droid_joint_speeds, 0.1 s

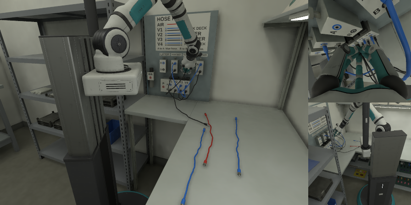R joints -41 42 97 -105 -34 -90, 477 545 278, -3 70 -72, -38 -67 -64, 9, tips 0 -11 146, 10 -3 145, 9 10 147, -9 10 147, -10 -3 145. Torso joints 895. Base. Camera 224 -713 530, 1 93 -37, 100 -2 -2

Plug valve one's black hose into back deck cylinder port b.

[-0.04, 0.15, -0.20, -0.06, 0.00, 0.08, 1.00, 0.000, 0.000, 0.000, 0.000, 0.000, 0.000, 0.000, 0.000, 0.000, 0.000, 0.000, 0.000, 0.000, 0.000, 0.000, 0.000, 0.000, 0.000, 0.00]
